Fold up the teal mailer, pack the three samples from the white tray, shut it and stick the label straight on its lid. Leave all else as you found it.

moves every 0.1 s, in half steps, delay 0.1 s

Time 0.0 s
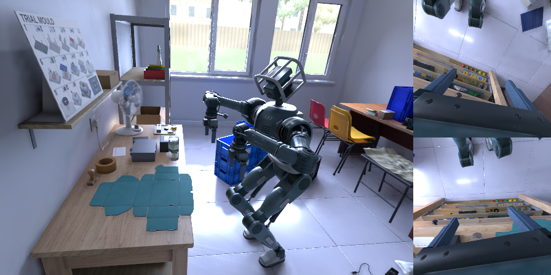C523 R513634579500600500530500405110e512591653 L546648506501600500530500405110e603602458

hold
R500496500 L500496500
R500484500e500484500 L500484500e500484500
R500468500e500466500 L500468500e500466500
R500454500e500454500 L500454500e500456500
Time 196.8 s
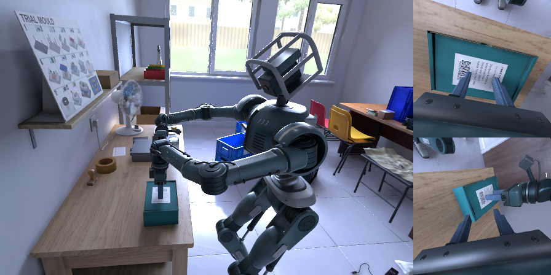C523 R455633502510564424508423436050e507598592 L461655464499600500515500401053e512595408

hold
L500500500500500500528
hold
hold
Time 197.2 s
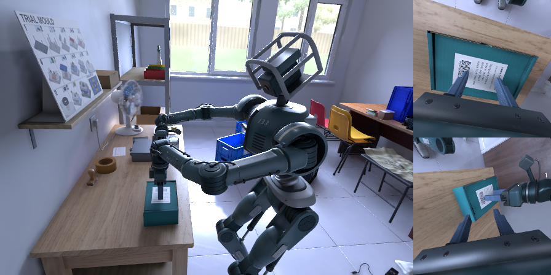C523 R455633502510564424508423436050e507598592 L461655464499600500515500401063e512595408

hold
hold
hold
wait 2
L500504500
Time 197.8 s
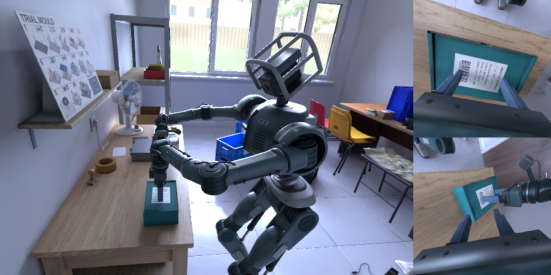C523 R455633502510564424508423436050e506598592 L461655464499600500515500401085e512595408

L500508500
L500512500
L500514500
L500516500
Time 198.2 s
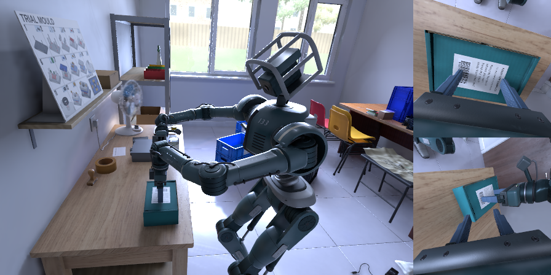C523 R455633502510564424508423436050e506598592 L461657464499600500515500401085e512596409

L499512499
hold
R497502500
hold
hold
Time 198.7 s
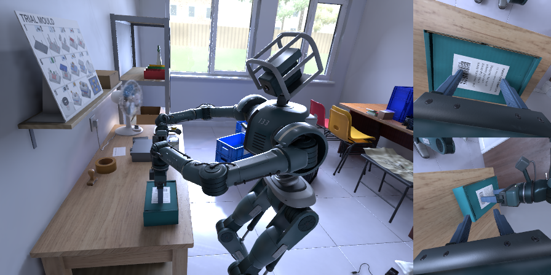C523 R455633502510564424508423436050e507598592 L461657464499600500515500401084e512597409

hold
hold
hold
R497502500
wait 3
L504472493
L509438481
L523428456e511460445
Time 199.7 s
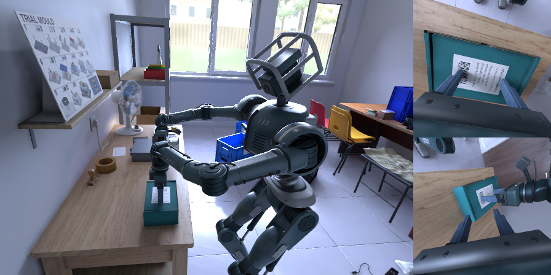C523 R454633502510564424508423436050e506598592 L462656464500600500515500401085e512596408

L541446428e528470419
L547460412
L550462410
L550462410
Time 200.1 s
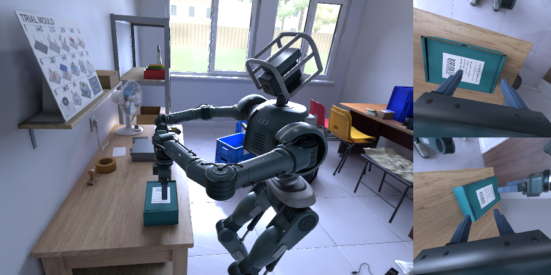C523 R454633502510564424508423436050e506598592 L468643451499600500515500401085e517590393

L549464411
L550464410
L546466417500500497500
L528478447
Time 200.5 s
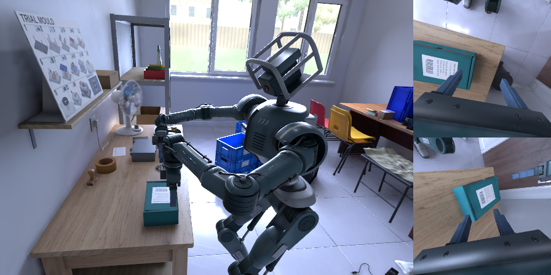C523 R454633502510564424508423436050e506598592 L479635432499600500515500401085e530587376

hold
L500500500
hold
hold
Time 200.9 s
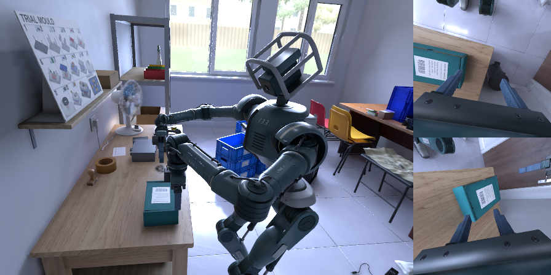C523 R454633502510564424508423436050e506598592 L483632425500600500515500401085e535586371

hold
hold
hold
hold
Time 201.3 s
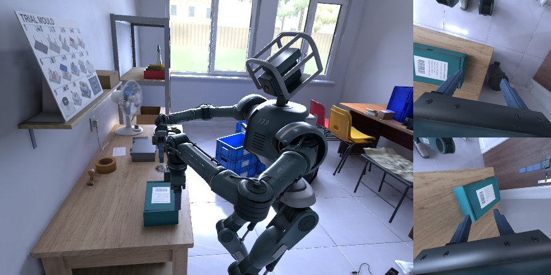C523 R454633502510564424508423436050e506598592 L483632425500600500516500401085e534586371

hold
hold
hold
hold
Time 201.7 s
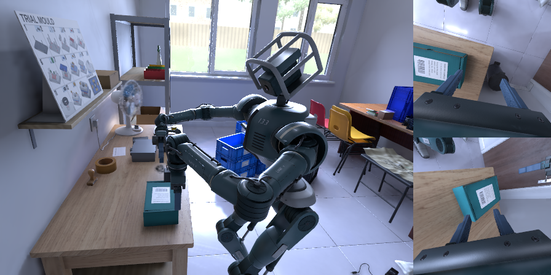C523 R454633502510564424508423436050e506598592 L483632425500600500516500401085e534586371

done
